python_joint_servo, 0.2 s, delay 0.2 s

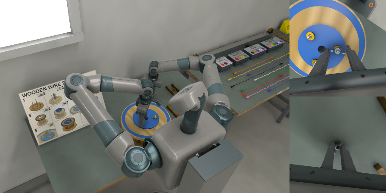R joints 94 39 -111 91 -87 72 -79, 654 -265 865, 0 0 -100, -77 -64 0, 18. L joints 107 14 -94 130 102 -80 -27, 373 -4 1025, 0 0 -100, -62 79 0, 50. Torso joints 704. Base. Camera -363 559 2115, 57 -43 -69, -54 -84 8
right.servo_j([1.639, 0.689, -1.936, 1.584, -1.524, 1.249, -1.385])
right.gripper.move(0.018)
left.servo_j([1.862, 0.251, -1.643, 2.276, 1.785, -1.388, -0.480])
left.gripper.move(0.050)
torso.move(0.704)
base.move(0.000, 0.000, 0.000)

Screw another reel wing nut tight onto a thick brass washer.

right.servo_j([1.641, 0.689, -1.936, 1.584, -1.523, 1.251, -1.386])
right.gripper.move(0.008)
left.servo_j([1.958, 0.243, -1.733, 2.272, 1.825, -1.280, 0.575])
torso.move(0.702)
